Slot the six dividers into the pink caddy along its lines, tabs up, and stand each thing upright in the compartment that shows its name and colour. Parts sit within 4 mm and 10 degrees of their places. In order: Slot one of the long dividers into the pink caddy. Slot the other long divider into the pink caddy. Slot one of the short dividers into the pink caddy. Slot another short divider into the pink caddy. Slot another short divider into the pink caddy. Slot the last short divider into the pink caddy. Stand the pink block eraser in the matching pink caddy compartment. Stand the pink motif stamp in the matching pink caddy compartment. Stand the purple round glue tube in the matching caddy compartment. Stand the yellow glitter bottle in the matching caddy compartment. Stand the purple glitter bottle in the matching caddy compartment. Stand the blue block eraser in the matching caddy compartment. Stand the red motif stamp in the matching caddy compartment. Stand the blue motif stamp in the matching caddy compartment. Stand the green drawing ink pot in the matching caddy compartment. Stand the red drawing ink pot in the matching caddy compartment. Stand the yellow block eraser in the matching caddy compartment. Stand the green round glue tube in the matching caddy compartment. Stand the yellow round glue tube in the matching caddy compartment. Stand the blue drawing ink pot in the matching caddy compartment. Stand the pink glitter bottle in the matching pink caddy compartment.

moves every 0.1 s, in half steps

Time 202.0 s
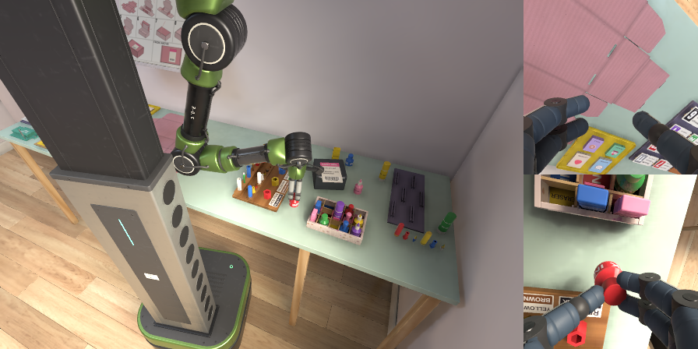C542 R528672415499599490481490402009t500487643i512514646m488513646e443635422 L330651520481596521402483491039t500529645i512473646m488473646e367640433

R584436489499518488500
R601446485498522490500
R605460482497524497500
R596480480496524501500
R578508480495522507500
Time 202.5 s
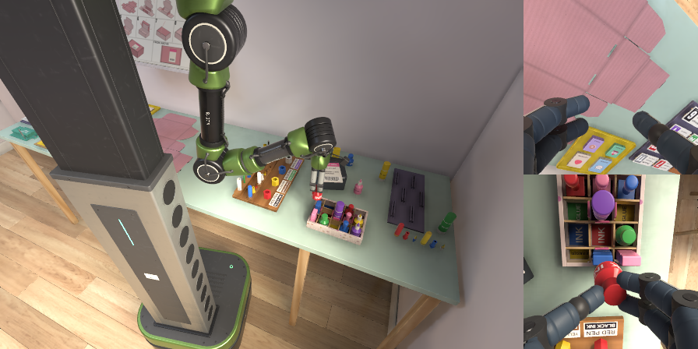C542 R547661413502599488466490406009t500487643i512514646m488513646e463640417 L330651520481596521402483491039t500529645i512473646m488473646e367640433

R561534480496520509500
R544560486495514507500
R528574489
R513560495498504500500
hold
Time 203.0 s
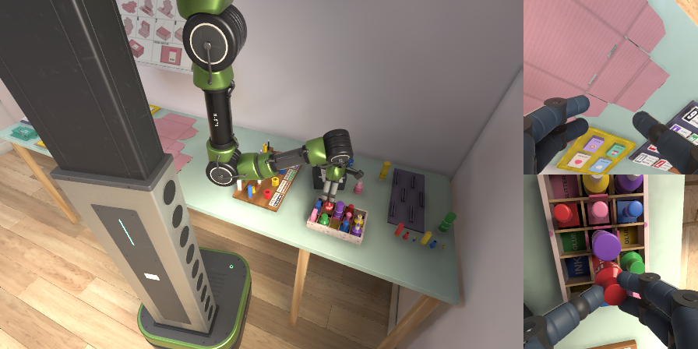C542 R556672410496599486458485410009t500487643i512514646m488513646e470640415 L331651520481596521402483491039t500529645i512473646m488473646e367640433

Rt500522489i500478490m500477489
hold
hold
hold
R500500498500500502500
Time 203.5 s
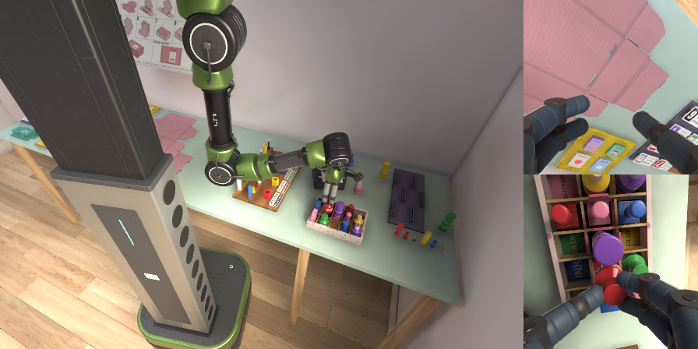C542 R556674410496599486457485411009t500487643i512513646m488512646e469640416 L330651520481596521402483491039t500529645i512473646m488473646e367640433

R502502498503500503500
R502512498t500521490i500480490m500479490
R500526498
R500538498
R498544498
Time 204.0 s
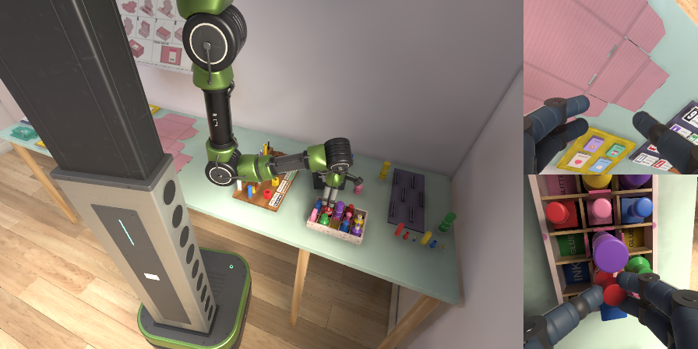C542 R557678410495599487458486411009t500487644i512513645m488512646e470640416 L331651520481596521402483491039t500529645i512473646m488473646e367640433

R500540498
R500532498
R500522500500500500500
R500514500
hold
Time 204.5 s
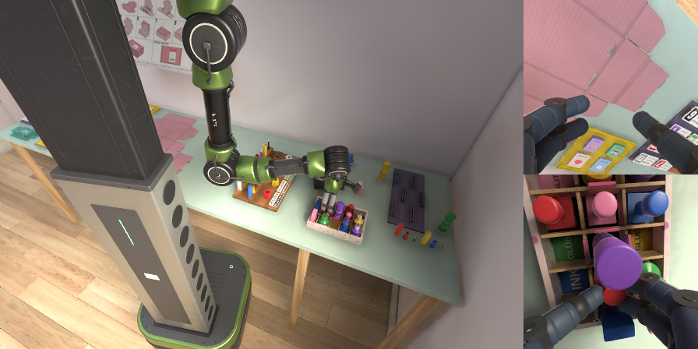C542 R557684410495599487458486411009t500487644i512513645m488512646e468640416 L330651520481596521402483491039t500529645i512473646m488473646e367640433

R500502498
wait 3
Rt500516493i500485493m500484493
Rt500505498i500495498m500494498
Rt500499500i500501500m500501500
Rt500498500i500502500m500502500
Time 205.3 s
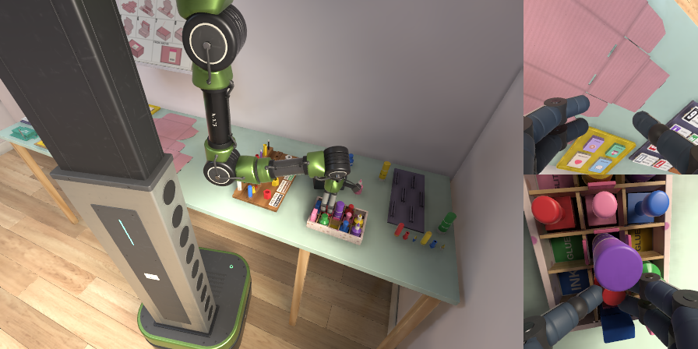C542 R557684410495599487458486411013t500485644i512515646m488514646e468640416 L330651520481596521402483491039t500529645i512473646m488473646e367640433

Rt500498500i500502500m500502500
hold
Ri500501500m500501500
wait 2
R498476498t500501500
R500452502t500498500i500503500m500504500
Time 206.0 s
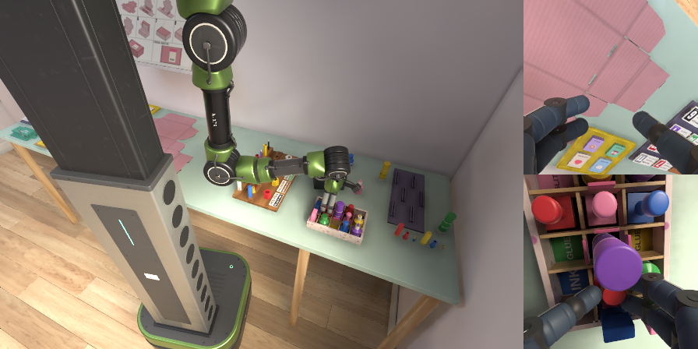C542 R556684410495599487458486411016t500483644i512517646m488516646e468640416 L330651520481596521402483491039t500529645i512473646m488473646e367640433

R506426519500496500500t500496501i500504500m500505500
R514418542500492500500t500495501m500505500
R524428579502486500500t500496501
R534446611504482499500t500497501i500502501
R541470636506480499500
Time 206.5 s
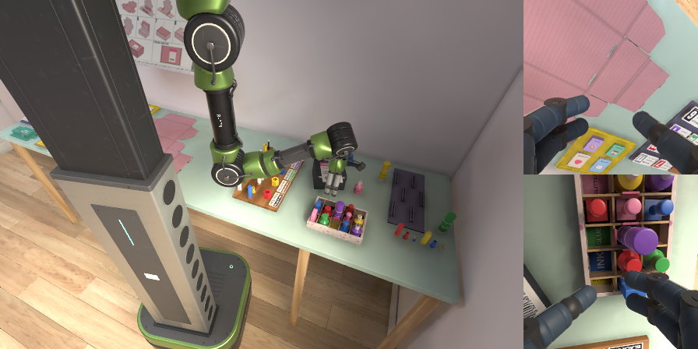C542 R560669421496599487463486408026t500478645i512521646m488521646e475640415 L330651520481596521402483491039t500529645i512473646m488473646e367640433

R544488648506480501500m500501500
R547498651506482501500
R547504651506484499500
R547504651506488499500
R545504652506490499500
